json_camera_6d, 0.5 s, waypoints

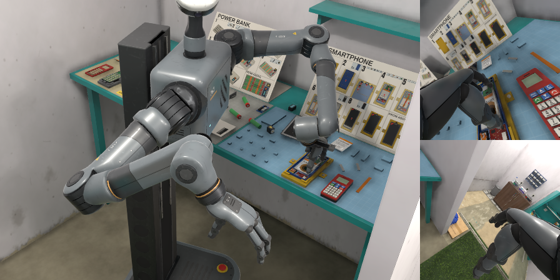R 62 221 1040, -2 82 57, 94 20 -26, 96, tips 17 -13 122, 29 106 123, 6 107 125, -18 107 121. L 361 76 1623, -1 81 58, -53 49 -69, 50, tips 14 -1 124, 28 -91 126, 6 -45 64, -14 -42 57. Base. Camera 1026, 2 -82 -57
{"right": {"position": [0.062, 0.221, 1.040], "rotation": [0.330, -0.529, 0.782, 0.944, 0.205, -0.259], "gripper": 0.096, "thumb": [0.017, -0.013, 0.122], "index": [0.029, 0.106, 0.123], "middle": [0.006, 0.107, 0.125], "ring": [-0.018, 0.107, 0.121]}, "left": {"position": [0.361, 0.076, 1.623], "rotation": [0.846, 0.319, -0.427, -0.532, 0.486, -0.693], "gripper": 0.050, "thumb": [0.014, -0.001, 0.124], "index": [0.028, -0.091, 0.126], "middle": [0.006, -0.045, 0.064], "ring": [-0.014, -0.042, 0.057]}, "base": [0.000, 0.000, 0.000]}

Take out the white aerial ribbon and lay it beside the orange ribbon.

{"right": {"position": [0.061, 0.221, 1.040], "rotation": [0.330, -0.528, 0.783, 0.944, 0.204, -0.260], "gripper": 0.096, "thumb": [0.017, -0.013, 0.122], "index": [0.029, 0.106, 0.124], "middle": [0.006, 0.107, 0.125], "ring": [-0.018, 0.107, 0.121]}, "left": {"position": [0.465, 0.096, 1.586], "rotation": [0.847, 0.320, -0.425, -0.532, 0.487, -0.693], "gripper": 0.035, "thumb": [0.017, -0.015, 0.125], "index": [0.027, -0.078, 0.126], "middle": [0.006, -0.045, 0.064], "ring": [-0.013, -0.042, 0.057]}, "base": [0.000, 0.000, 0.000]}
